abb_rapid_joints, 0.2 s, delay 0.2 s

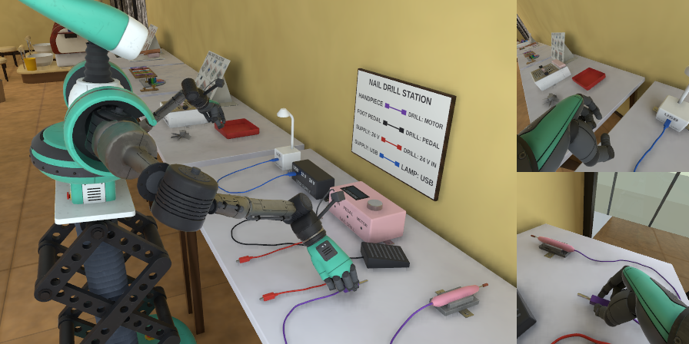R joints 74 77 -95 102 -148 72 -35, 498 -490 31, 43 0 -91, 0 -100 0, 3, tips 15 32 124, 16 57 125, 6 44 69, -9 40 61, -21 39 55. L joints 11 38 2 131 10 -101 84, 474 346 172, 39 -17 -91, -43 -90 -2, 16, tips 17 -25 106, 17 -69 107, 6 -43 74, -10 -40 66, -22 -39 60. Torso joints 263. Base. Camera -4 -1155 686, 35 84 -41, 92 -39 -1
T_ROB_R: MoveAbsJ [73.9,76.8,-95.0,102.1,-148.0,71.7,-35.1], vmax, fine, tool0;
T_ROB_R: g_MoveTo 3.1;
T_ROB_R: Set_thumb [14.9,32.2,123.9];
T_ROB_R: Set_index [16.1,57.0,125.3];
T_ROB_R: Set_middle [6.2,43.8,69.1];
T_ROB_R: Set_ring [-9.5,39.9,61.2];
T_ROB_R: Set_little [-20.5,39.4,55.0];
T_ROB_L: MoveAbsJ [11.3,38.3,2.3,131.4,10.1,-100.9,84.1], vmax, fine, tool0;
T_ROB_L: g_MoveTo 16.1;
T_ROB_L: Set_thumb [17.0,-25.0,106.2];
T_ROB_L: Set_index [17.1,-68.8,107.3];
T_ROB_L: Set_middle [6.0,-43.4,73.9];
T_ROB_L: Set_ring [-9.6,-40.2,66.0];
T_ROB_L: Set_little [-21.6,-38.7,59.7];
Set_torso [263.0];
Set_base [0.0,0.0,0.0];

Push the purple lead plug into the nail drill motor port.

T_ROB_R: MoveAbsJ [81.1,72.0,-96.4,106.0,-144.4,81.5,-34.4], vmax, fine, tool0;
T_ROB_R: g_MoveTo 0.2;
T_ROB_R: Set_thumb [16.8,45.1,120.1];
T_ROB_R: Set_index [18.2,44.3,120.4];
T_ROB_R: Set_middle [6.3,43.9,64.3];
T_ROB_R: Set_ring [-9.4,40.8,57.5];
T_ROB_R: Set_little [-20.9,40.7,51.8];
T_ROB_L: MoveAbsJ [11.5,38.3,2.3,131.3,10.2,-101.0,84.1], vmax, fine, tool0;
T_ROB_L: g_MoveTo 16.7;
T_ROB_L: Set_thumb [16.5,-24.5,106.8];
T_ROB_L: Set_index [17.1,-68.6,107.2];
T_ROB_L: Set_middle [6.1,-43.3,73.6];
T_ROB_L: Set_ring [-9.6,-40.4,65.6];
T_ROB_L: Set_little [-21.4,-38.8,59.3];
